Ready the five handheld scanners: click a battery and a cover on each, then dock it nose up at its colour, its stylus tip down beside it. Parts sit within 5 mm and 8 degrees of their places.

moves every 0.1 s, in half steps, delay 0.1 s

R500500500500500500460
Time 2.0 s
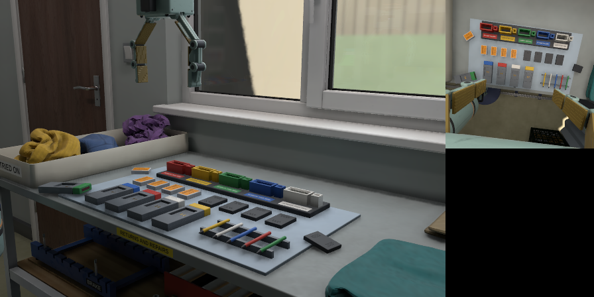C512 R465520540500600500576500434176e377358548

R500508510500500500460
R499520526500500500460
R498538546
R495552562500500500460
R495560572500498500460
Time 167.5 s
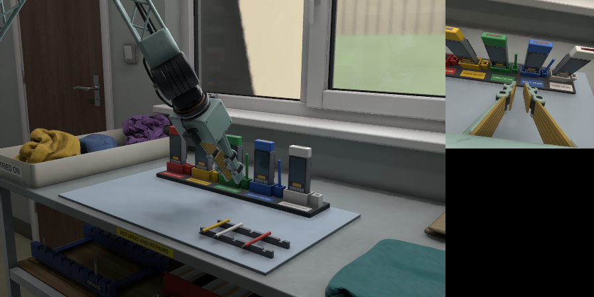C512 R505581555534585541576501435022e405417538

R495502464473502521500
R495502466473500521500
R495506466473500523500
R495506466471500525500
R495504462469500525500
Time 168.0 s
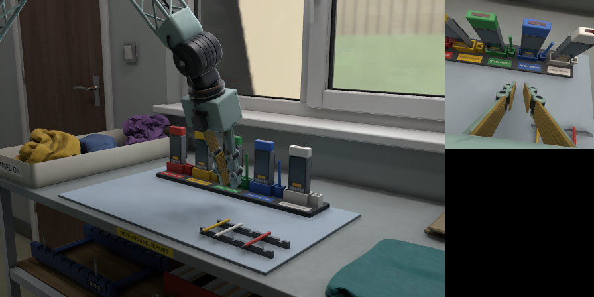C512 R504582547518596523576501435022e406417544

R495504458467500525500
R492504454461502529500
R492506448457502533500
R490508436451500540500
R487510420444500546500
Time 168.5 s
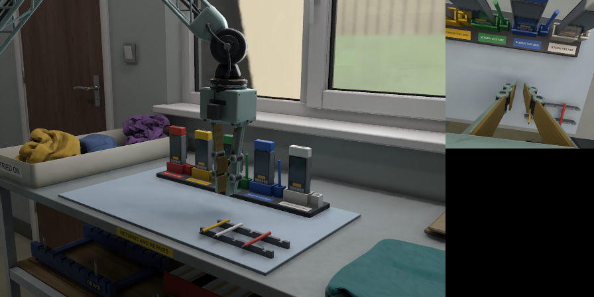C512 R501582533491599491576501435022e417426551

R489512412440500548500
R487514406442500546500
R487518418451500538500
R492526446467498525500
R495524472480498513500
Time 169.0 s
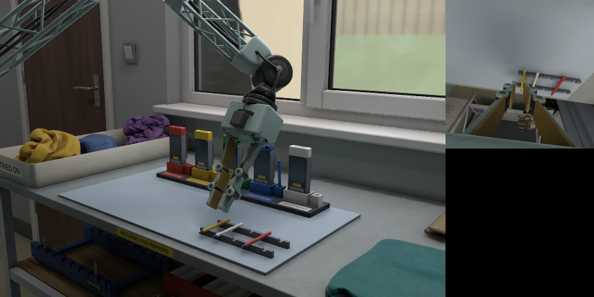C512 R498587513459580455575501434022e437449556

hold
hold
hold
hold
R500514500
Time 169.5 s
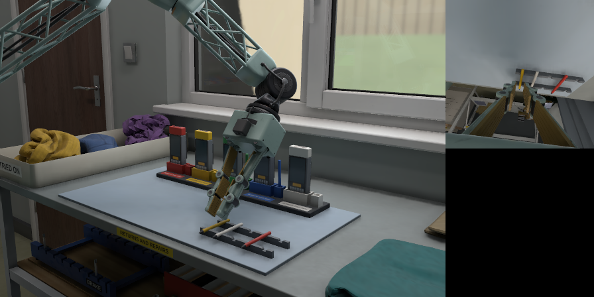C512 R498588512458577452576500435022e439452557

R502526500
R502528500
R500520500500498500500
R500512500
hold
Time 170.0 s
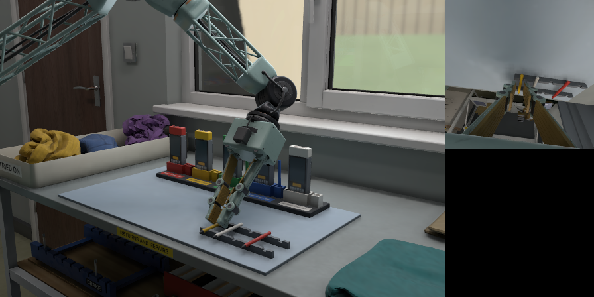C512 R498594512458577451576500435022e441455557

hold
R500500500500500500478
R500500500
hold
hold
hold
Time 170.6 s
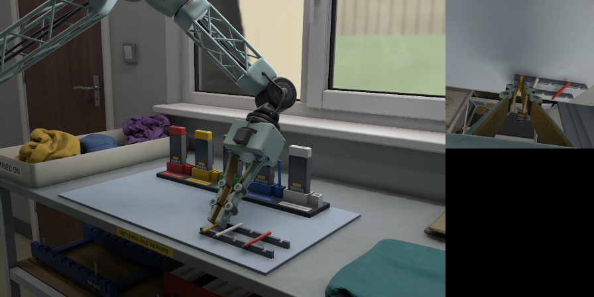C512 R498594512458577451576500435007e441455557

hold
hold
hold
R498476504502500498500
R498452512506500496500
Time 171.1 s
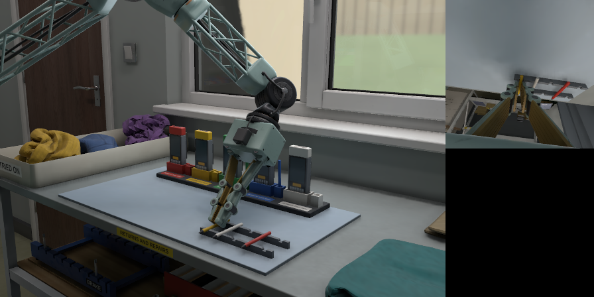C512 R498591512459577451576500435006e441454557

R493438540516500485500
R488444566527502477500
R483454585535502471500
R483468591543500467500
R483476593549500464500
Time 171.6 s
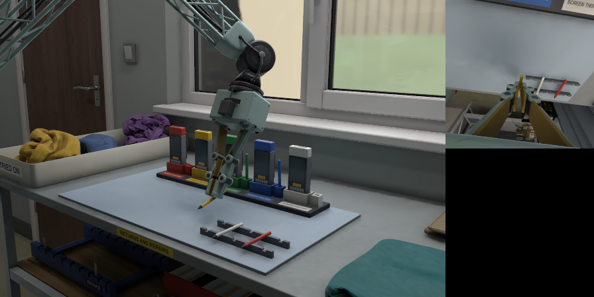C512 R495580529477592469577498436006e421429559

R483478593555502460500
R485482591557502460500
R487482578551502464500
R490486564543502469500
R492488554537500473500
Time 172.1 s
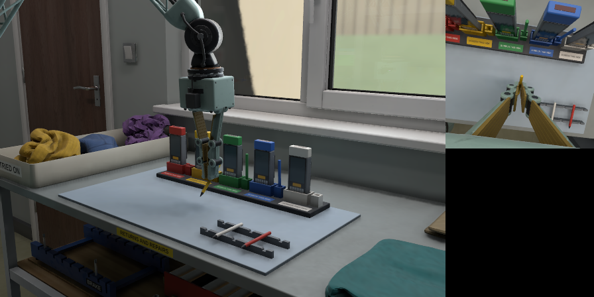C512 R491575551509599508576498435006e398410553

R492490548533500477500
R493490544529500479500
R493492542527500481500
R493492542525500481500
R493492542525500481500
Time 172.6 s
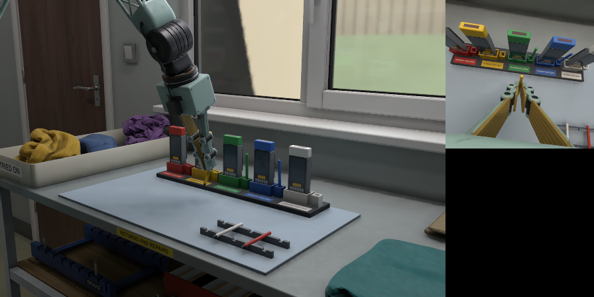C512 R489573564528591531576499435006e390405550

R493492542523498481500
R493492544525498481500
R494492552525500481500
R494490558525500481500
R494490568525498479500
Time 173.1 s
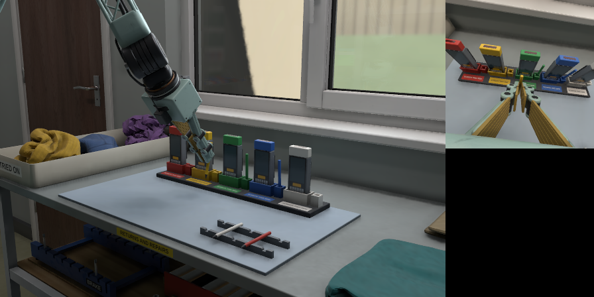C512 R486570579543575549576499435006e389405548

R497492574525498479500
R510500570522500485500
R524506559514500492500
R530512547508498496500
R527514535
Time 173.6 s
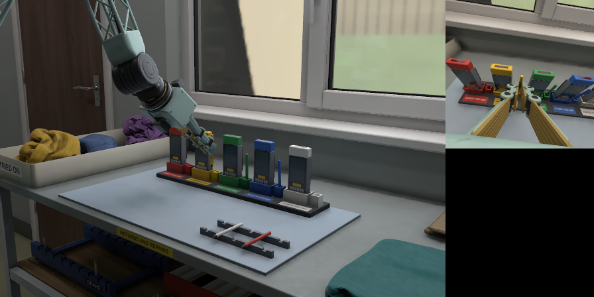C512 R489571594549565558576500435006e397409552

R519508519
hold
hold
R500508500
R502518500
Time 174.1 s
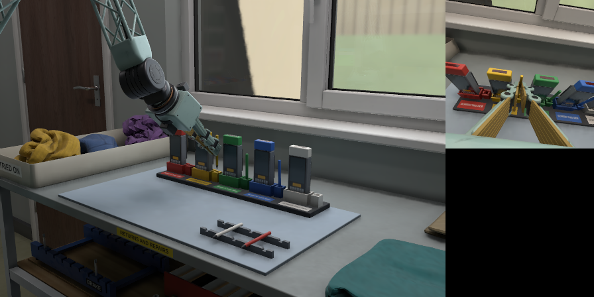C512 R492572596550564558576500435006e399411553

R502526500
R500530500
R500532500
R500532500498500500500
R500522500
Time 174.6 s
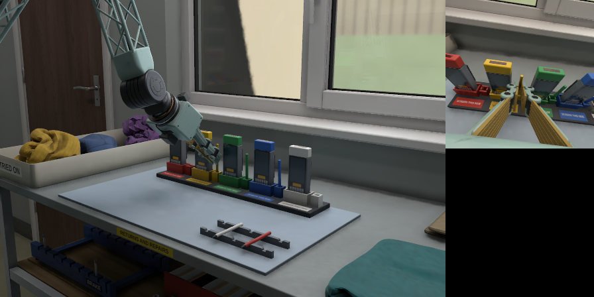C512 R492581596550564558576500435006e406416552

R500514500
R500506500
hold
hold
R500504500500500500510
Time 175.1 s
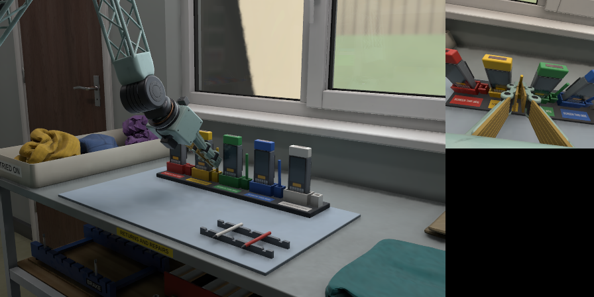C512 R492581596550564558576500435006e407417552

R500504500500500500508
hold
hold
hold
hold
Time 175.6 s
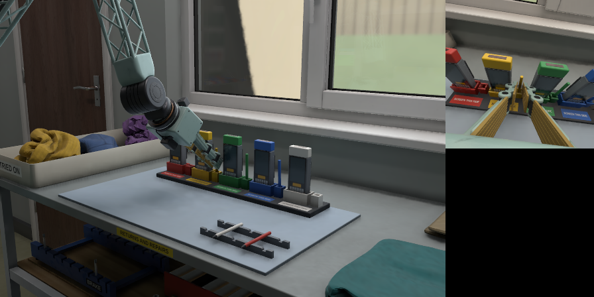C512 R492582596550564558576500435014e408417552

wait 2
R483492481
R471484459498500502508
R478484433490500508500
R495496420482500515500
R507502418479500519500
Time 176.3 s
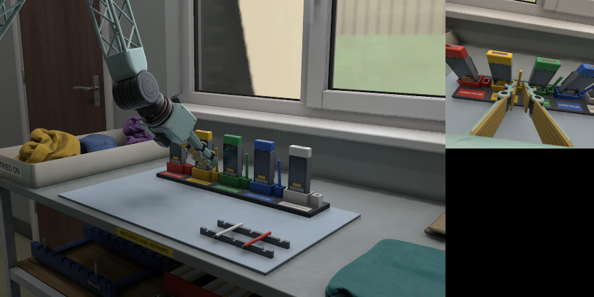C512 R488579584547570554576499435022e401413547

R511504424477500521500
R514504433475500521500
R514502441475502519500
R514502447477502519500
R512504452477502517500
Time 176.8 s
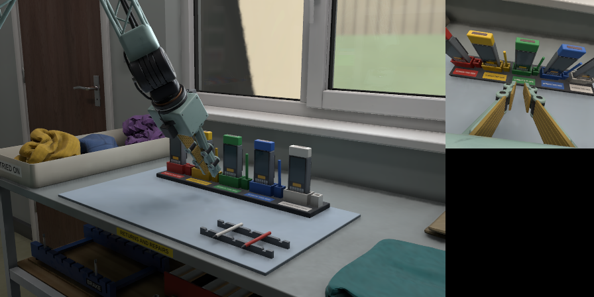C512 R490580568535584541576500435022e397410546

R512504454477500517500
R510504456477500517500
R510506456477502519500
R510504454475502519500
R512506452473500519500
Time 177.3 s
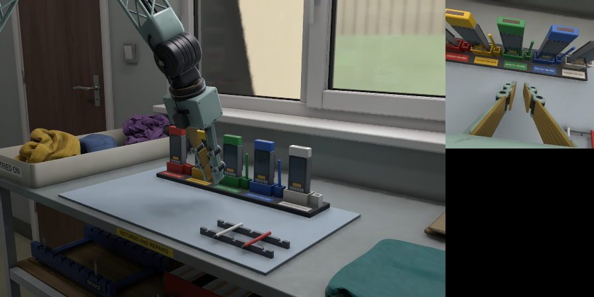C512 R493581556520595525576501435022e400412548

R514504443471500523500
R516506437467502525500
R519508423461500531500
R519506411455500536500
R525508397451500538500
